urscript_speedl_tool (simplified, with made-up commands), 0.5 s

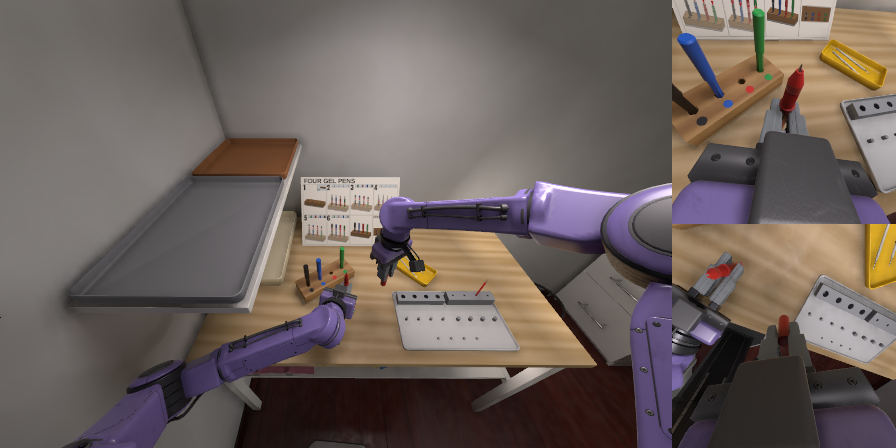R 138 512 385, -1 100 0, 83 0 56, 16. L 32 620 409, 28 50 82, 95 0 -32, 11. Base. Camera 1492, 0 65 76, 100 0 0

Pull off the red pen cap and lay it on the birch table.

right: speedl(in_tool([-0.013, 0.014, 0.244, 0.00, 0.00, 0.00]), a=5)
right: rq_move(255)
left: speedl(in_tool([0.000, 0.000, 0.000, 0.00, 0.00, 0.00]), a=5)
left: rq_move(255)
set_base([0.000, 0.000, 0.000])
